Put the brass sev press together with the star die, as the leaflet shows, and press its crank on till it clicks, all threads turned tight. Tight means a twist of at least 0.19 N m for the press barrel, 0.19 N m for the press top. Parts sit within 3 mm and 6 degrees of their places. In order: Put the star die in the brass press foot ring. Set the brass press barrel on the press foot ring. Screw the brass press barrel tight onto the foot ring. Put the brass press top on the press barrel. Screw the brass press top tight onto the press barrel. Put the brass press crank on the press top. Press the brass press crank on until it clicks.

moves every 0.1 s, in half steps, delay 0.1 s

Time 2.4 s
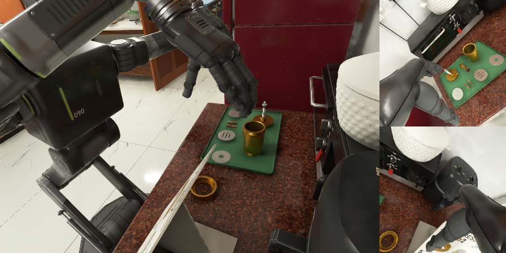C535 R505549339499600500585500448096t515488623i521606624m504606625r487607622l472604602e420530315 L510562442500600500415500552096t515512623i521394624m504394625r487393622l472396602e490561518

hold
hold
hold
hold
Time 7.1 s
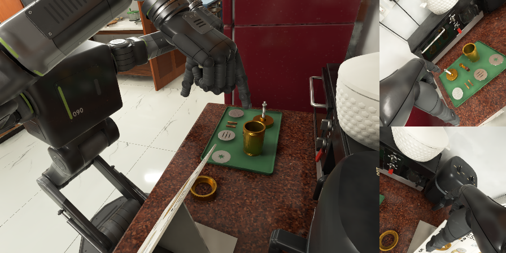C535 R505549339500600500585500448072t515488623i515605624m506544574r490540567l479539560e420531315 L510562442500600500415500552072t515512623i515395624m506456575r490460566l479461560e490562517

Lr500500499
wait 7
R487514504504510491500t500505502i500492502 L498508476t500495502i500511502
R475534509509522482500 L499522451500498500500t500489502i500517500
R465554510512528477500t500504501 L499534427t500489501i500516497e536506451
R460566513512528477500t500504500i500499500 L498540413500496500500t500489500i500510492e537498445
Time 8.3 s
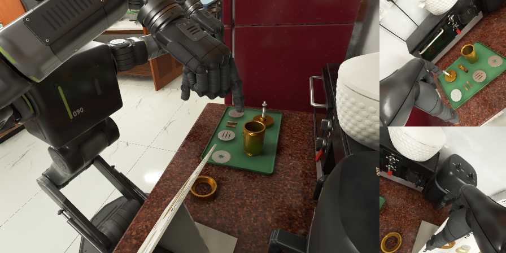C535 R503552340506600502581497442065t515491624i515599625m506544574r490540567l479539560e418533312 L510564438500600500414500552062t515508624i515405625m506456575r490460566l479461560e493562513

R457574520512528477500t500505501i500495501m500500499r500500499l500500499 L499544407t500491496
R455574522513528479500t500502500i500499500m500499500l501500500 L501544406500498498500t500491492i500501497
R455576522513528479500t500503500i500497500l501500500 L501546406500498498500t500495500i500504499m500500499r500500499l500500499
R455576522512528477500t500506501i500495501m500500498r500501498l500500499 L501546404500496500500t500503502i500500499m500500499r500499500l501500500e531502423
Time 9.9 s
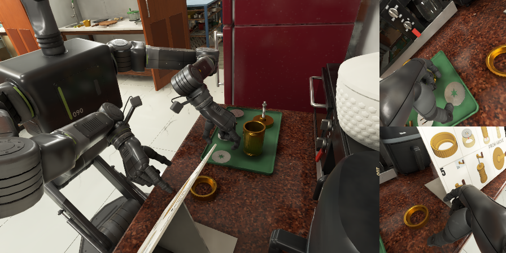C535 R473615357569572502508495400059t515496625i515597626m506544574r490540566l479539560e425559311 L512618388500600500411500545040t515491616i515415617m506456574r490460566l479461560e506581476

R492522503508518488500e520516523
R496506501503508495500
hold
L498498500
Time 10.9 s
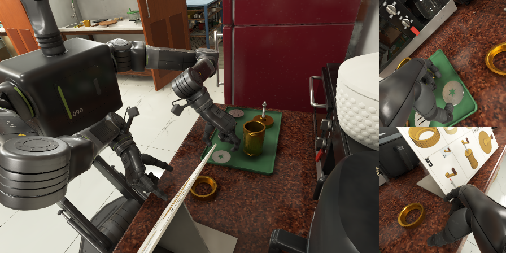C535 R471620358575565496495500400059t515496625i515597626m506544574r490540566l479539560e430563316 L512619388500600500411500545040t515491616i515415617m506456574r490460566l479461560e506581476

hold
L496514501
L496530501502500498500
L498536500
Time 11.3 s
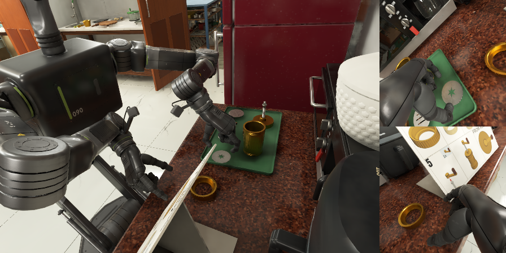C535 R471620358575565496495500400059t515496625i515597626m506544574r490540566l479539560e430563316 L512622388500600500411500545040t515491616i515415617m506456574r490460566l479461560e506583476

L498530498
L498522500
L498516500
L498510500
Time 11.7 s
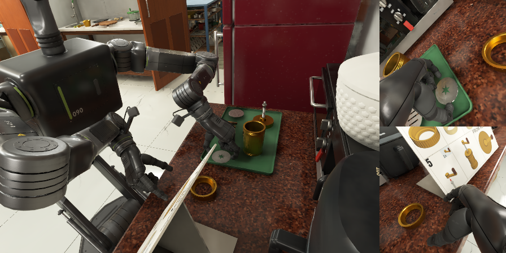C535 R471620358575566496495500400059t515496625i515597626m506544574r490540566l479539560e430563316 L512627388500600500411500545040t515491616i515415617m506456574r490460566l479461560e505585476

L498510500t500498497i500503496
L498514500t500495493i500505493
L498516500t501495493i501505493
L500514500t501495494i501504494
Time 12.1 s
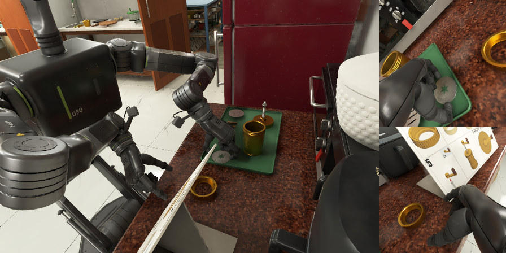C535 R471620358576565496495500400059t515496625i515597626m506544574r490540566l479539560e430563316 L511629388500600501411500545035t515488611i515419612m506456574r490460566l479461560e505586477

L498510500t501498500i500501500
Lt500498502i500503501m500500499r500500499l500500499
Lt500496502i500505501m500500497r500500497l501500497
hold
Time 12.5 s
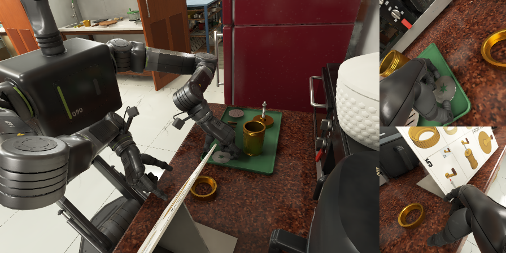C535 R471620358576565496495500400059t515496625i515597626m506544574r490540566l479539560e430563316 L512629387501600500411501545033t515486609i515420610m506456574r490460566l479461559e505586477

Lt501495499i501506498m500500497r500500497
Lm500500497r500500497l500500498
hold
Lm500500497r500500497l500500498
Lm500500497r500500497l500499498
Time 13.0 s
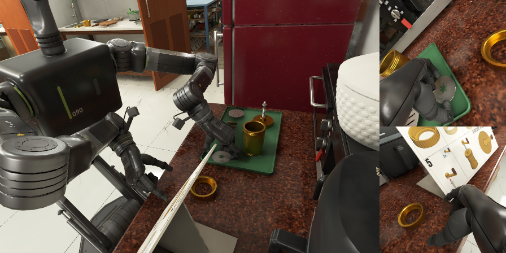C535 R471620358575565496495500400059t515496625i515597626m506544574r490540566l479539560e430563316 L512629388501600500411501545033t515486608i516419609m506456569r490460561l479461556e505586477

L498502500
L498496500t500496500m500500497r500499498l500499498
L498490500
L496484501
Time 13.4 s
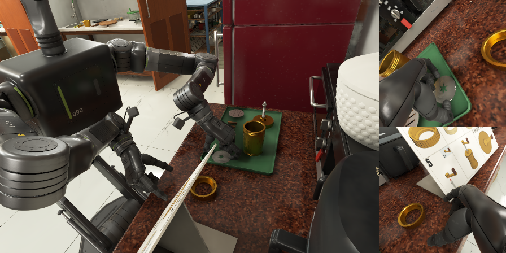C535 R471620358575566496495500400059t515496625i515597626m506544574r490540566l479539560e430563316 L512629388500600501411500545033t515486609i516420609m506456565r491459558l479460553e505586477

L496476501t500495499m500499499r499499499l500499499
L495468497500504500500
L492462489500514500500
L484460470500522500500
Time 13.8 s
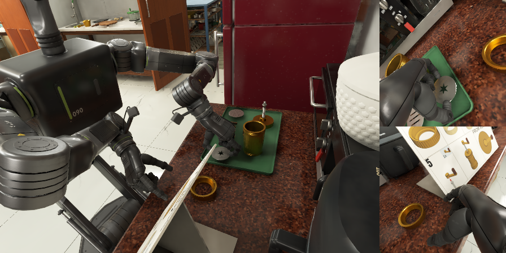C535 R471620358575565496495500400059t515496625i515597626m506544574r490540566l479539560e430563316 L511624387500600500412500547034t515486609i516420609m506455564r490459558l478459552e505585476

L472464446500524500500e510482455
L460472424500524500500e510486431
L454480415500524500500e504492420
L454484415500524500500e498496421
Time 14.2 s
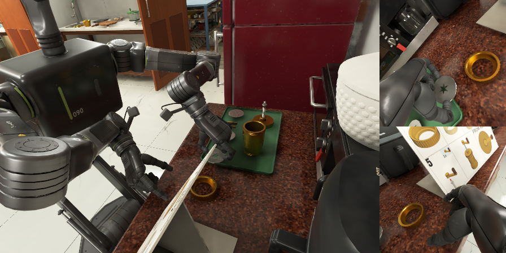C535 R471620358575566496495500400059t515496625i515597626m506544574r490540566l479539560e430563316 L505618375500600500421500562034t515486609i516420609m506455564r490458557l478459552e507581468

L454488417500524500500e494496424
L461492430500524500500e495498438
L470498447498524500500e494500458
L482502469498518500500
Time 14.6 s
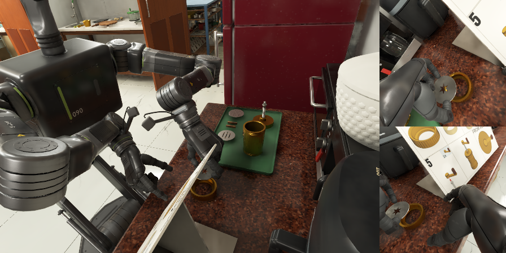C535 R471620358575565496495500400059t515496625i515597626m506544574r490540566l479539560e430563316 L497617359500600501433499574034t515486609i516420609m506455564r490458557l478459552e506580453

L492500487
hold
hold
hold
hold
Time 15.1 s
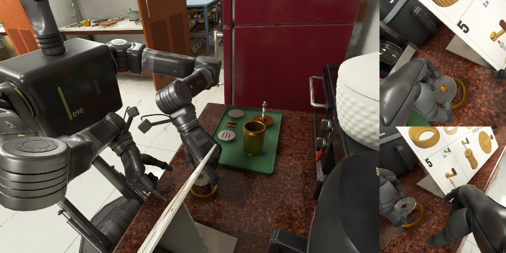C535 R471620358576565496495500400059t515496625i515597626m506544574r490540566l479539560e430563316 L496617357500600500437500578034t515486609i516420609m506455564r490458557l478459552e506581450

L500512500
L502528502
L500534502
L500528502
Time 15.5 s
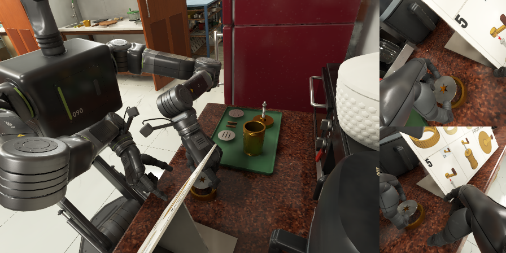C535 R471620358575565496495500400059t515496625i515597626m506544574r490540566l479539560e430563316 L496621357500600500437500578034t515486609i516420609m506455564r490458557l478459552e506582450

L498520500
L498514500
L498506500
L498504500t499496499i500504499r500499500
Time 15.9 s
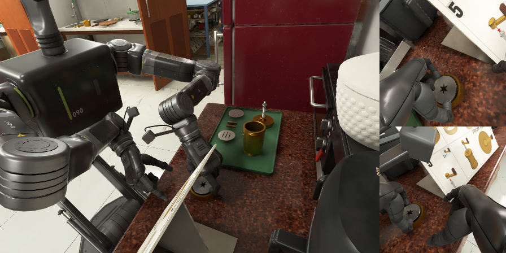C535 R471620358575565496495500400059t515496625i515597626m506544574r490540566l479539560e430563316 L496625357500600500437500578034t515486609i516420609m506455564r490458557l478459552e505585451

Lt500499500i500501500r500499500
L498498500t500501501i500500501r500501500
Lt500502502i500498502r500501500
Lt500503503i500497504
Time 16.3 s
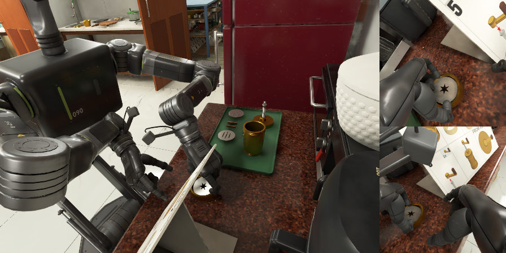C535 R471620358575565496495500400059t515496625i515597626m506544574r490540566l479539560e430563316 L496626356500600500437500578034t515487610i515420610m506455564r490459558l478459552e505586451

Lt499503504i499497505m500501504r500500502l500501502
Lt499503504
Li500496504
L500504502t499504502i500495503r500500502l501500501
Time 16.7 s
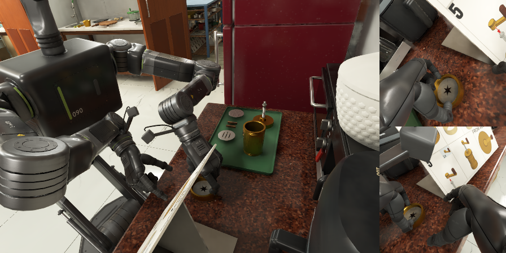C535 R471620358576565496495500400059t515496625i515597626m506544574r490540566l479539560e430563316 L496625356500600500437500578034t515487613i515420614m506456568r490459559l478459554e505585451

L500502502i500494502
L498500502i500493501
L498490502t499505501i500492501
L498478502i499492501
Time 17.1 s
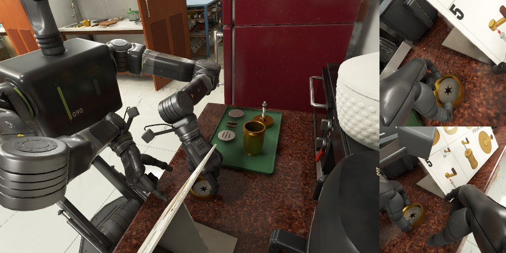C535 R471620358575566496495500400059t515496625i515597626m506544574r490540566l479539560e430563316 L496624356500600500437500578036t514488615i515418616m506456568r490459561l479459554e505585451

L498458500t501502500i500498500m500500501l500501501
L498450500t501499499i500503499m500500503r500500502l500501502
L496464501t501498499i500504499m500500504l500502503
Lt500498499m500500504r500500502
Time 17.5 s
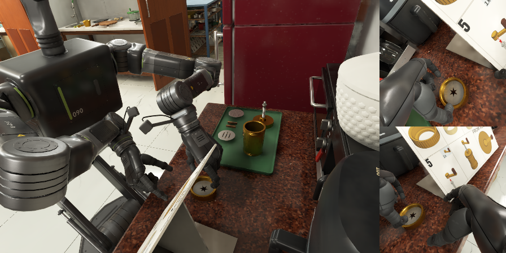C535 R471620358576565496495500400059t515496625i515597626m506544574r490540566l479539560e430563316 L496617357500600500437500578041t515491615i515414616m506456570r490459562l478460556e506582450

Lm500500503r500500502l500500502
L500498500r500500502l501500502
Lm500500501r500500502
Li500500501m500500501
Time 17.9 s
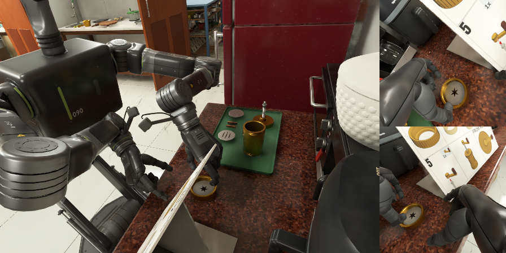C535 R471620358575565496495500400059t515496625i515597626m506544574r490540566l479539560e430563316 L496616357500600500437500578038t515490614i515416615m506457574r490459564l479461559e506581450

Lt501505505i501494506m499499512
Lt503512509i504486509m499488533
Lt497518508i505481507m499459547
Lt499517504i506486503m501445539r500501501
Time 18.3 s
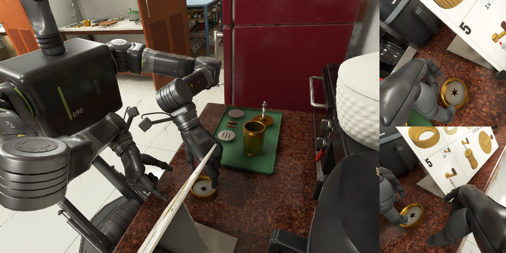C535 R471620358575565496495500400059t515496625i515597626m506544574r490540566l479539560e430563316 L496616357500600500437500578054t517498621i517405623m505453597r490459565l479461559e506581450

Lt501510501i504494501m501450518
Lt501505500i504498500
Lm501488499
hold
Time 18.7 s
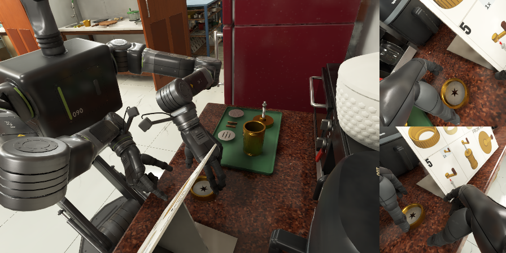C535 R471620358575565496495500400059t515496625i515597626m506544574r490540566l479539560e430563316 L496616357500600500437500578096t516512623i523395625m506397625r490460566l479461559e506581450

L498484500500494500500t499494501i500506501m500505500e501486494
L498458500500480500500t500491501i500511501m500511500e501472482
L505428507500470498500e502458477
L518412519500466500500t500494500i500502499m500505500
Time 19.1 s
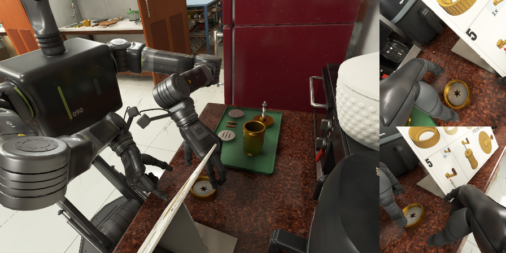C535 R471620358576565496495500400059t515496625i515597626m506544574r490540566l479539560e430563316 L496611357500600500431500572087t515505624i523404627m506402625r490460566l479461559e506578449

L539416538500466500500i500500499m500502500
L563438556500466500500t500494501m500503500r500500499
L578464569502464500500t500499500m500501500r500499500
L583484574502466500500
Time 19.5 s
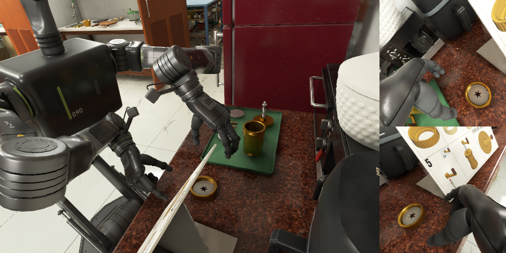C535 R471620358576565496495500400059t515496625i515597626m506544574r490540566l479539560e430563316 L506596365500600500415500553078t515499625i523406625m506406625r490460566l479461559e507570450

L585494576500466500500e507494562
L583498574500466500500e505494562
R498498500 L582498572500466498500
L580500571502466498500
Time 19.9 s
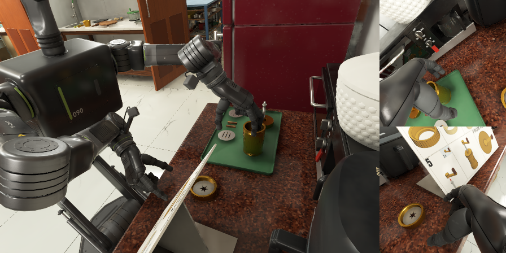C535 R471620358575566496495500400059t515496625i515597626m506544574r490540566l479539560e430563316 L524595381500600500405500531079t515500624i523406625m506406625r490459566l479461559e509569463

L568506563502466500500r500501500
L549510546500466500500
L529512527500472498500
hold
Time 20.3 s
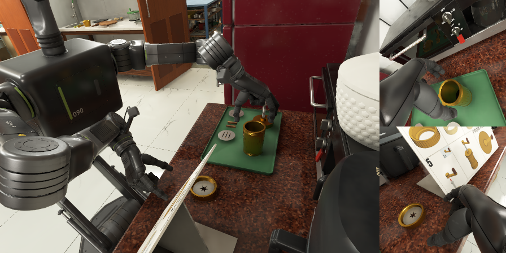C535 R471620358575566496495500400059t515496625i515597626m506544574r490540566l479539560e430563316 L537597392500600500400500507079t515500624i523406625m506406625r490460566l479461559e509570470

hold
hold
L498496500500500500500
R502498500 L498500500500498500500
R526502499e508476509 L496510499500486500500
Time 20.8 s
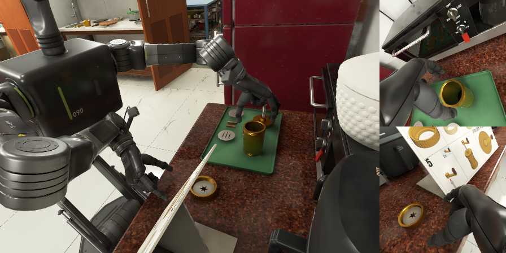C535 R471620358575565496495500400059t515496625i515597626m506544574r490540566l479539560e430563316 L538598393501600500400501503079t515500624i523406625m506406625r490460566l479461559e509570470

R554506496e513466518 L494524499500474500500
R580510495e516476519 L494536499500468500500e500510476
R590516494 L496542501502468500500t500496500i500502500m500503500e500504478
R577520496 L498532498500468500500t500491500i500508500m500508500e502494475
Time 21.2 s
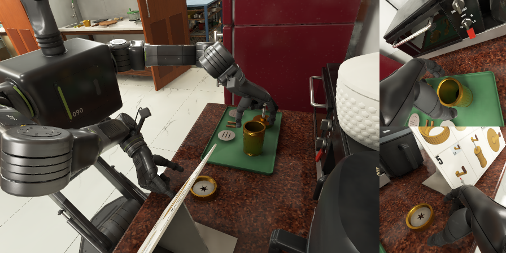C535 R481622357576565496495500400059t515496625i515597626m506544574r490540566l479539560e433559319 L537603393500600500401500488079t515500624i523406625m506406625r490460566l479461559e509572467

R550522497 L498522498500470500500t500487500i500512500m500512500e502486475
R522514498 L496510499500480500500t500487500i500512500m500512500
R506502499 Lt499500500i500511500m500512500
L496498501t500497500i500501500m500501500
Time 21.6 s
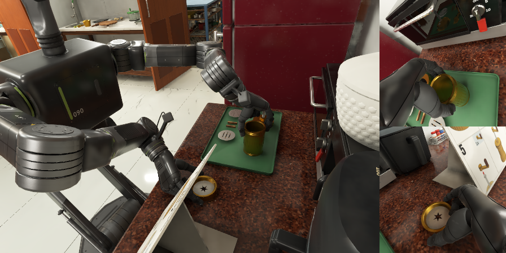C535 R493626357575566496495500400059t515496625i515597626m506544574r490540566l479539560e435560322 L538608393500600500405500469060t515491624i523416626m506416626r490460566l479461559e509570463

Lt501489500i500502500m500502499r500499498l500499498
Rt500501500i500498500 Lt501479499i500502500m500503499r500500497l500500497
Rt500507500i500492500 Lt501480498i499506499m500506498r500500497l501500497
Rt500510500i500489500 Lt501481498i499509499m500510498r500500497l501500497
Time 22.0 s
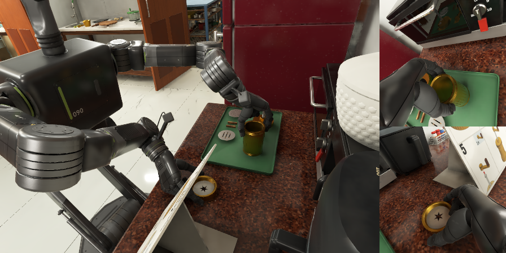C535 R493626357575566496495500400059t515496625i515596626m506544574r490540566l479539560e435560322 L537608393500600500405500469059t515490625i524417626m507416626r490460564l479461558e509571463

Rt500510500i500489500 Lt501483498i499510499r500500497
Rt500505500i500501500 Lr500500497l500500498
Rt499500500i500497500l500500499 Lr500500497l500500498
Rt500505500i500492500m500500497r500500497l501500497
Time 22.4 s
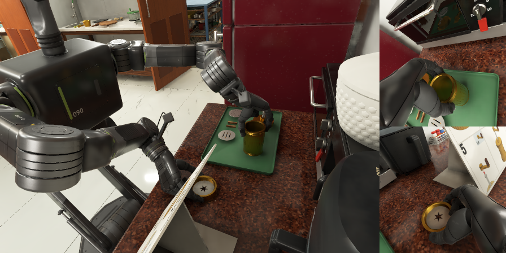C535 R494626357575566496495500400047t515504625i515589625m506544574r490540566l479539560e435560322 L537608393500600500405500469057t515489624i524417625m507417625r490460561l479461555e509571463

Rt500506500i500490500 Lt501482498r500499497l500499498
Rt501509500i501489500m500500497r500500497
Rt500510500i501489500m500500497r500500497l501500497
Rm500500497 Lr499499499l500499499
Rm500500497r500500497
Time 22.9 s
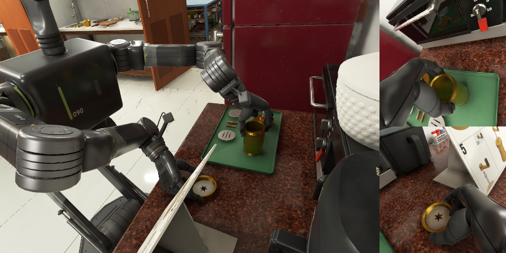C535 R493626357575566496495500400046t515504625i515587625m506544570r490540562l479539556e435560322 L537608393500600500405500469057t515489624i524417625m507417625r491459557l479460552e509571463

Rm500500497r500500497l500500498
Lr500499499l500499499
Rm500500497r500501497l500501498
hold
Rm500500497l500501499 L496486499500498500500
L495468497500496500500e501468494
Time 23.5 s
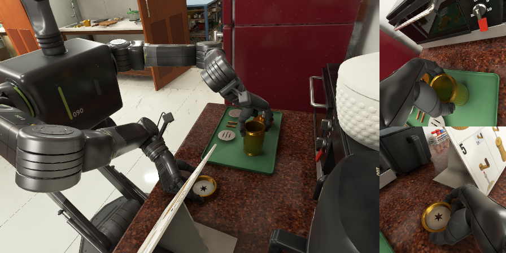C535 R493626357575566496495500400046t515504625i515587625m506544565r490541557l479540552e435560322 L537608393500600500405500469057t515489624i524417625m507417625r490458556l478458551e509571463

Rm500501498r499501499l500501499 L481452483500494500500e501444482
L457446465500492498500e498428458
L435458445500492500500e493430438
Rt501510500r500501499l500501499 L425472436502494500500e485430430
